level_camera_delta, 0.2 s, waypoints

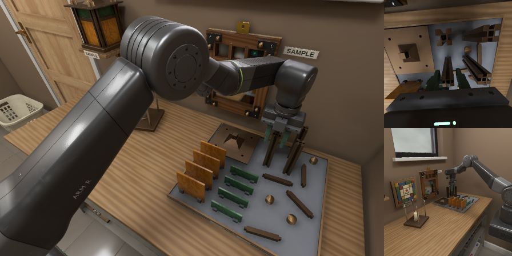R 257 464 458, -1 100 0, 86 0 -51, 38. Base. Camera 596, -2 66 75, 100 3 0

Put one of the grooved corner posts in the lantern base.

R500515500500501499500 B500500500
